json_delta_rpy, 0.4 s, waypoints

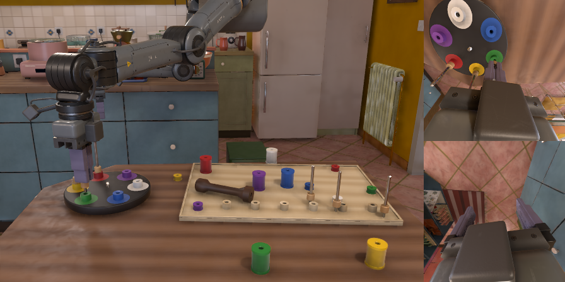R 497 -261 838, 0 0 -100, 0 -100 0, 94. L 536 673 937, 0 0 -100, 49 87 0, 5. Base. Camera 484 1438 1247, -26 -91 -31, -96 28 -1

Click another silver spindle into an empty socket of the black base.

{"right": {"position": {"x": 0.0, "y": -0.1, "z": 0.0}}, "left": {"position": {"x": -0.9, "y": -1.1, "z": -19.2}, "rotation": {"roll": -0.3, "pitch": -0.1, "yaw": 0.0}, "grip": 0.00}}
